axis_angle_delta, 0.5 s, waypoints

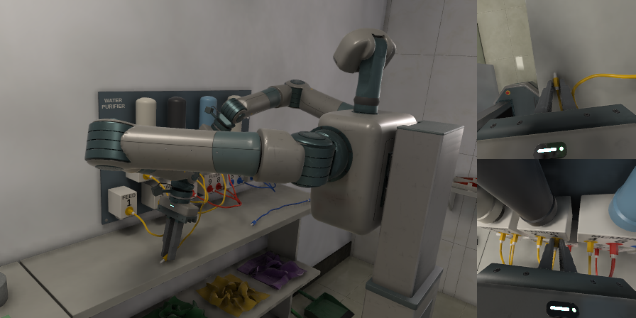R 645 79 221, 50 27 -82, 1 -95 -31, 14. L 469 318 21, 0 22 -98, 100 1 0, 18. Camera -341 969 590, 63 -74 -25, -75 -66 6

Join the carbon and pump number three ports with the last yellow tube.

right position: -0.5 0.0 -0.1; rotation: -0.13 0.94 0.32 0.8; gripper: 0.0
left position: -0.9 -0.9 2.2; rotation: -0.05 0.09 -0.99 2.0; gripper: 0.0
